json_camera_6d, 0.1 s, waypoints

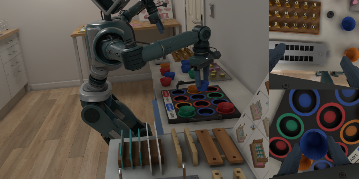R 287 -32 1275, 10 93 36, -70 32 -64, 50. L 174 -379 1900, 46 85 26, -15 36 -92, 110. Base. Camera 1403, -10 -93 -35
{"right": {"position": [0.287, -0.032, 1.275], "rotation": [0.712, 0.184, -0.678, -0.695, 0.324, -0.642], "gripper": 0.050}, "left": {"position": [0.174, -0.379, 1.900], "rotation": [0.874, -0.388, -0.291, -0.148, 0.358, -0.922], "gripper": 0.110}, "base": [0.000, 0.000, 0.000]}

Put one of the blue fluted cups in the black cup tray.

{"right": {"position": [0.280, -0.021, 1.250], "rotation": [0.707, 0.187, -0.682, -0.700, 0.323, -0.637], "gripper": 0.048}, "left": {"position": [0.175, -0.379, 1.900], "rotation": [0.876, -0.391, -0.283, -0.139, 0.357, -0.924], "gripper": 0.110}, "base": [0.000, 0.000, 0.000]}
